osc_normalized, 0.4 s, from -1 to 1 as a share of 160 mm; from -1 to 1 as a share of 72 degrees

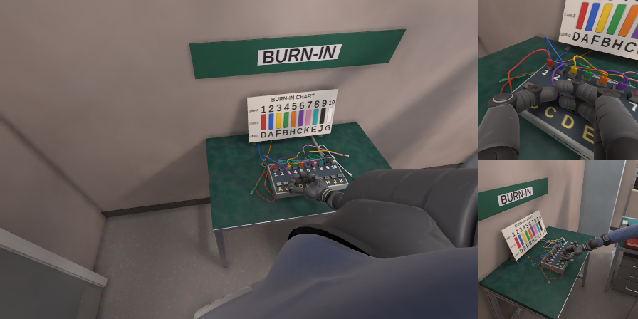R 457 -610 80, 90 1 -43, 0 -100 -1, 0, tips 0 -13 159, 15 3 159, -15 12 162. Base. Head -35 50. Camera 111 -51 953, 53 -36 -77, -57 -82 0

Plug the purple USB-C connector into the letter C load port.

[0.002, -0.004, 0.012, 0.000, 0.000, 0.000, 0.99, 0.000, 0.000, 0.000, 0.000, 0.000, 0.000, 0.000, 0.000, 0.000, 0.000, 0.000, 0.000, 0.000, 0.000]
